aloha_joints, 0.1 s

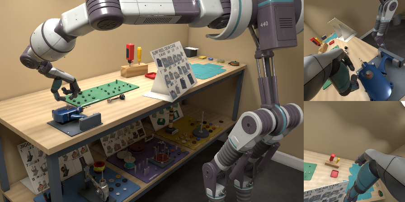R joints 119 21 -63 112 70 -114 81, 597 68 567, 0 0 -100, 100 0 0, 119, tips 21 -14 152, 30 130 154, 6 130 155. L joints 73 95 -87 70 143 -78 -118, 362 788 82, -6 -4 -100, -25 97 -2, 5, tips 24 -40 133, 26 -76 136, 9 -54 92. Torso joints 499. Base. Camera -923 989 584, 83 -42 -37, -44 -90 3
[1.275, 1.661, -1.512, 1.220, 2.495, -1.356, -2.059, 0.04, 0.024, -0.040, 0.133, 0.026, -0.076, 0.136, 0.009, -0.054, 0.092, 2.082, 0.362, -1.092, 1.956, 1.222, -1.989, 1.409, 1.00, 0.021, -0.014, 0.152, 0.030, 0.130, 0.154, 0.006, 0.130, 0.155, 0.499, 0.000, 0.000, 0.000]

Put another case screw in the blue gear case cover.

[1.289, 1.696, -1.468, 1.251, 2.469, -1.393, -2.016, 0.04, 0.024, -0.040, 0.133, 0.026, -0.076, 0.136, 0.009, -0.054, 0.093, 2.081, 0.363, -1.091, 1.957, 1.222, -1.988, 1.409, 1.00, 0.021, -0.014, 0.152, 0.030, 0.130, 0.154, 0.006, 0.130, 0.155, 0.500, 0.000, 0.000, 0.000]
